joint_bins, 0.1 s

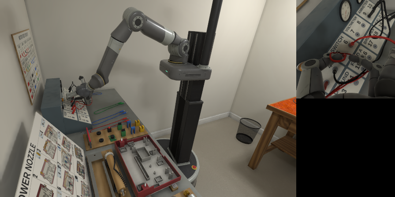R joints -22 62 -16 98 60 -31 115, 782 -24 117, 68 -37 -63, -67 -66 -34, 16, tips 0 -21 158, 30 125 157, 0 18 160, -30 125 157. Torso joints 920. Base. Camera 566 1036 609, -26 -87 -43, -96 26 6

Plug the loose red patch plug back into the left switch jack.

140 122 135 128 111 144 124 26 128 128 128 128 128 128 128 128 128 128 128 128 128 128 128 128
